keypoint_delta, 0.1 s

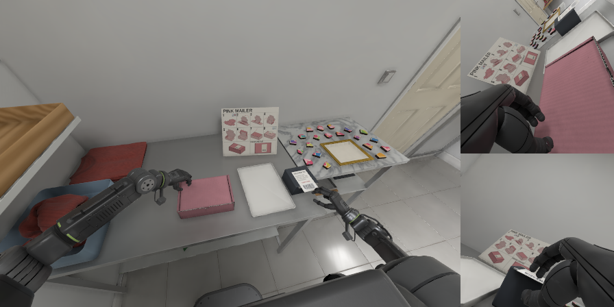R 370 605 340, -59 56 58, -17 -79 59, 24, tips 13 21 104, 20 58 105, 5 58 105, -8 33 55, -18 33 50. L -196 568 370, 4 99 17, -73 14 -67, 23, tips 13 -20 104, 18 -54 105, 3 -56 105, -11 -59 103, -23 -61 92. Base. Camera 1521, 0 71 71, 100 0 0

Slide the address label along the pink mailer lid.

R501502502503505499503498505t500500500i500500501m500500499r500500500l500500500 L500499501505499506493501495t500496500i500505500m500505500r500506500l500505500 B500500500
